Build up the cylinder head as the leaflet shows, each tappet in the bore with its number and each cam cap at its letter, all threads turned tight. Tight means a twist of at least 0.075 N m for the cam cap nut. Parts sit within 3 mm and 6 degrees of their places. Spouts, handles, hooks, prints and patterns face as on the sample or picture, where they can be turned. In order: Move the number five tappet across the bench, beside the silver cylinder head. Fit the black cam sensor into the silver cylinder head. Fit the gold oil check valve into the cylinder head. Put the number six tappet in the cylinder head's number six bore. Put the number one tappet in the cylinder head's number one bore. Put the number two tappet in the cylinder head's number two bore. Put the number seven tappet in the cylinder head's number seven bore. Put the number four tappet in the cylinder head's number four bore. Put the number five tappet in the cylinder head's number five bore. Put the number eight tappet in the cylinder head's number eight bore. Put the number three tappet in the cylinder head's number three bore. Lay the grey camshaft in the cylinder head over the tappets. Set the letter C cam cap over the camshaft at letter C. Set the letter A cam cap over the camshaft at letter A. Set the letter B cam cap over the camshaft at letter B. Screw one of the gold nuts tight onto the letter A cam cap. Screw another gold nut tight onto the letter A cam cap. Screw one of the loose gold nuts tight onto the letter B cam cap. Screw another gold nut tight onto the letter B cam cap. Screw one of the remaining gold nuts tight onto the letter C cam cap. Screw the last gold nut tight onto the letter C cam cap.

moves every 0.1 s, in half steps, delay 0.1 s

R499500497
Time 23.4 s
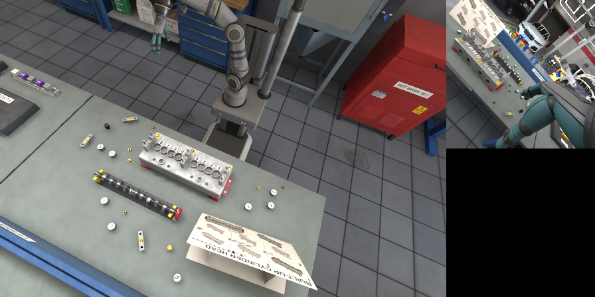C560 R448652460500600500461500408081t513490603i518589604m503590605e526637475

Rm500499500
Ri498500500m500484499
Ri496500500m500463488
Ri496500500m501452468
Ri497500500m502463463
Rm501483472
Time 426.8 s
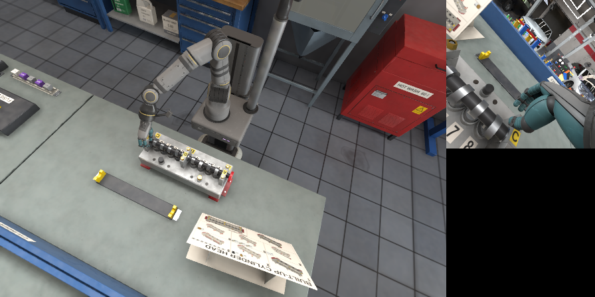C560 R438704369500600500459500409018t513524604i520554605m505555605e506626433

R500500522t499500500
R490500517t499500500
R480500510
R476500504
R475500501
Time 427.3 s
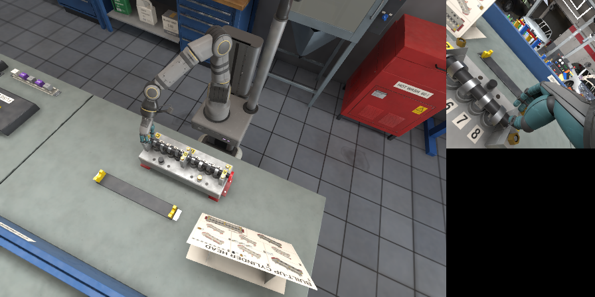C560 R437704373500600500460500408018t513524604i520554605m506554605e506626434

R473500500
R471500500
R470502499m499504501
R469500496m499506502
R470500494m498508503
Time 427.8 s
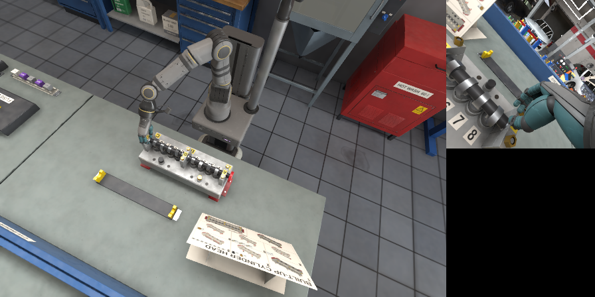C560 R436704372501600500461500408015t513524604i520554605m507549603e505626429

R470500494m498510504
R470500494m498512504
R469498496m497514504
Rm497516505
R471498501m497517505
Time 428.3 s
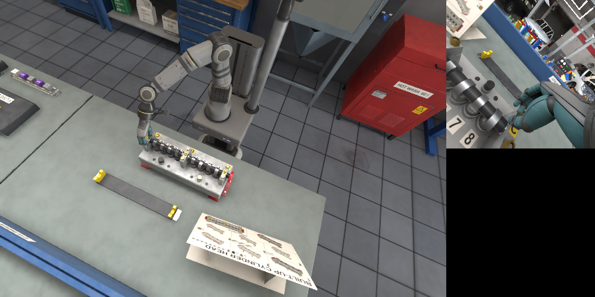C560 R435705370501600500461501408014t513524604i520554605m506547603e505626426

Rm497519505
Rm496520505
R471498500m496522505
R478496491m495523505
R486496482m494524505
R510494483m499502500
R520486492m503489498
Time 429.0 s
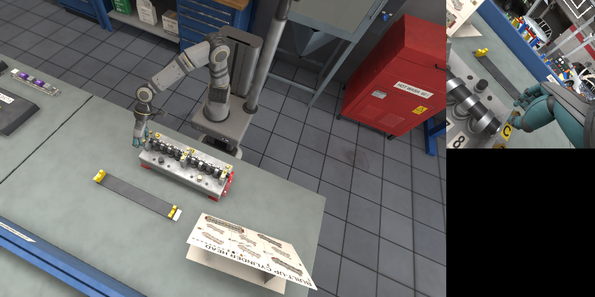C560 R433704368500600500459500409025t513524604i520554605m501569608e505626427

R499478506m504486498
R480478515m503490498
R468480520
R466486519
R476492513
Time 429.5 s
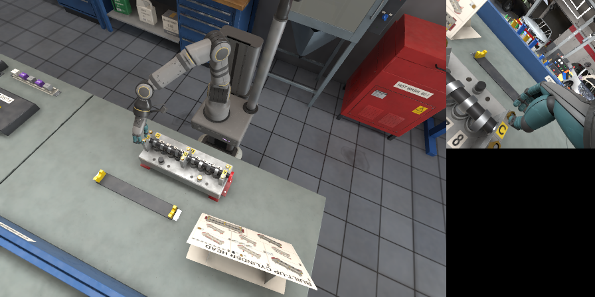C560 R431700370500600500460500409018t513524604i520554605m505555605e505626428

hold
hold
hold
Rt500497500i500504500m500503500
Rt500491500i500509500m500509500
Rt500486500i500514500m500514500
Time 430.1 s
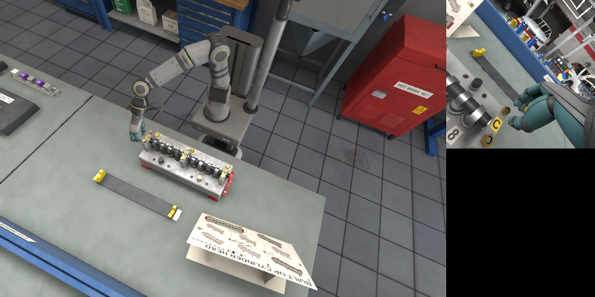C560 R429699372500600500460500409024t513521604i520558605m506558605e504626426

Rt500482500i500517500m500517500
Rt500481500i500518500m500518500
hold
hold
hold
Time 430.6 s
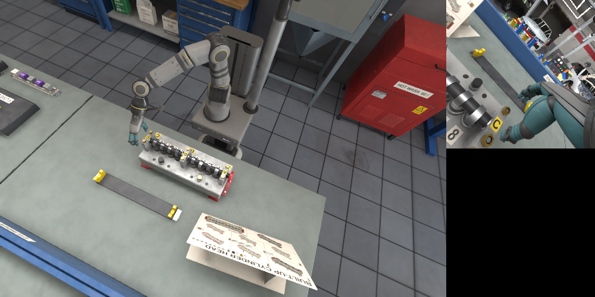C560 R429700372500600500459500409067t513500605i520579606m506579605e504626426

R498496499
R499480502
R501460503
R512440517
R525428532
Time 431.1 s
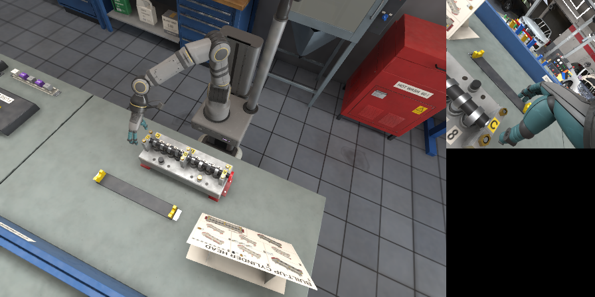C560 R429694372500600500459500409070t513498604i520580605m506580605e505626430

R539422548
R550422557
R558430555
R562438547
R555452533
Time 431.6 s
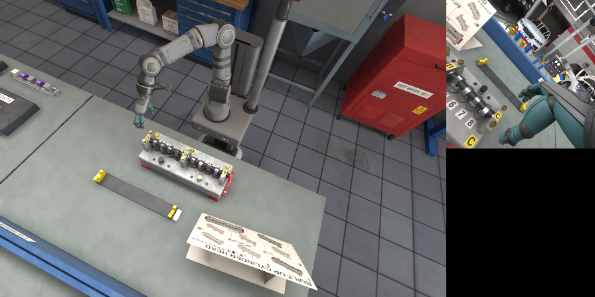C560 R440678383499600499459499409070t513498604i520580605m506580605e512628454

R542466523
R525482512
hold
R503498499
hold
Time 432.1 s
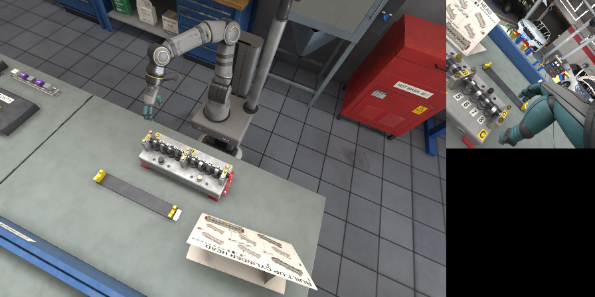C560 R446674387500600500460500409070t513498604i520580605m506580605e516630459

hold
hold
hold
hold
hold
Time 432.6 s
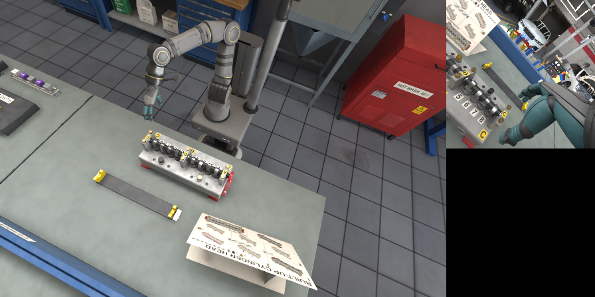C560 R446674386500600500460500409070t513498604i520580605m506580605e516630459

hold
hold
hold
hold
hold
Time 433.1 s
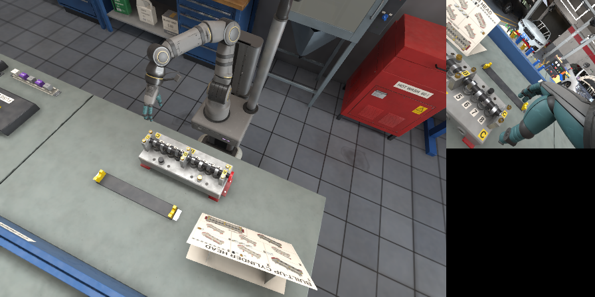C560 R446674386500600500460500409070t513498604i520580605m506580605e516630459

done
